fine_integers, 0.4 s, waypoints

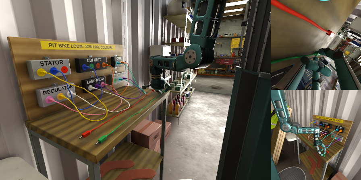R 250 -331 12, -22 -71 -67, -20 -64 75, 27, tips 0 30 107, 15 9 153, -16 9 152. Base. Camera 203 560 267, 25 -93 -27, -97 -25 -2
24964,-33115,1215,22785,-3475,-1593,2702,0,2952,10668,1545,892,15257,-1565,903,15196,0,0,0

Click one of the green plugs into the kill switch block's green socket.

24928,-33157,684,22793,-3472,-1594,2749,0,2956,10662,1554,855,15261,-1586,931,15162,-3,0,1
